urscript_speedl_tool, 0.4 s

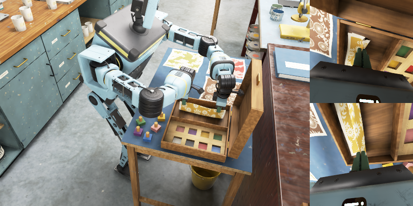R 161 919 1014, 4 99 14, -27 14 -95, 2. L 340 919 956, 3 99 13, -27 13 -95, 2. Base. Camera 996, 0 67 74, 100 0 0

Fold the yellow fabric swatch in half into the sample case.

speedl(in_tool([0.001, 0.004, 0.004, 0.00, 0.00, 0.00]), a=5) # right
rq_move(248) # right
speedl(in_tool([0.000, 0.003, 0.003, 0.02, 0.00, 0.00]), a=5) # left
rq_move(247) # left
set_base([0.000, 0.000, 0.000])
